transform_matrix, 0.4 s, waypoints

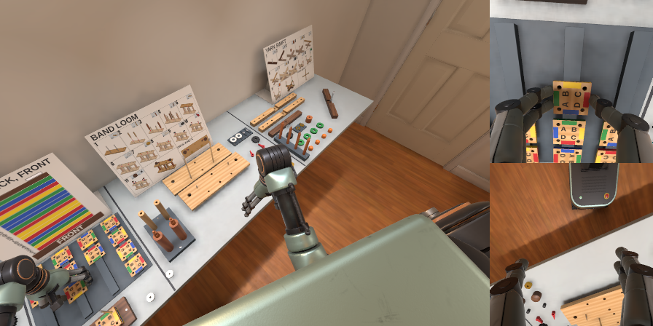R 393 -216 135, 0 0 -100, 0 100 0, 126, tips 0 -75 146, 12 74 147, -12 74 147. L 403 432 17, 0 0 -100, -38 92 0, 50, tips 0 34 145, 12 -33 147, -12 -33 146. Base. Camera 121 -27 787, 56 -23 -80, -38 -92 0
right matrix: -1.000 0.000 -0.002 0.393 0.000 1.000 0.000 -0.216 0.002 0.000 -1.000 0.135; gripper: 0.126; thumb: 0.000 -0.075 0.146; index: 0.012 0.074 0.147; middle: -0.012 0.074 0.147
left matrix: -0.925 -0.381 0.001 0.403 -0.381 0.925 -0.001 0.432 -0.001 -0.001 -1.000 0.017; gripper: 0.050; thumb: 0.000 0.034 0.145; index: 0.012 -0.033 0.147; middle: -0.012 -0.033 0.146
base: 0.000 0.000 0.000

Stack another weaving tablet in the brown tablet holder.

left matrix: -0.925 -0.381 0.001 0.383 -0.381 0.925 -0.001 0.414 -0.001 -0.001 -1.000 0.064; gripper: 0.035; thumb: 0.000 0.030 0.144; index: 0.012 -0.030 0.146; middle: -0.012 -0.031 0.146
